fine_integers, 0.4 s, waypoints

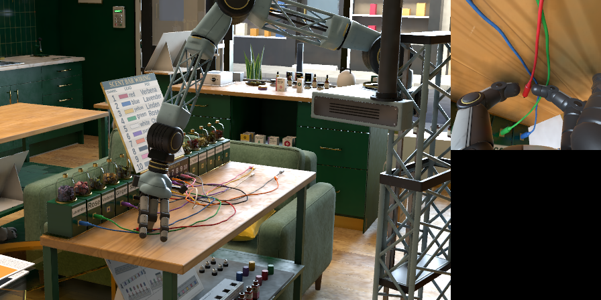R 460 649 887, 7 24 -97, -86 51 7, 20, tips 0 -23 159, 30 124 157, 0 20 161, -30 125 157. Base. Camera -1014 1937 1569, 65 -73 -22, -74 -67 2
46032,64853,88688,-14479,25660,2676,1979,0,-2267,15868,3034,12419,15685,0,2042,16062,-3034,12507,15669,0,0,0

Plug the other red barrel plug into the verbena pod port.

45932,64758,88137,-14362,25739,2684,1809,0,-2218,15916,3034,12424,15678,0,1883,15954,-3034,12508,15685,44,6,0
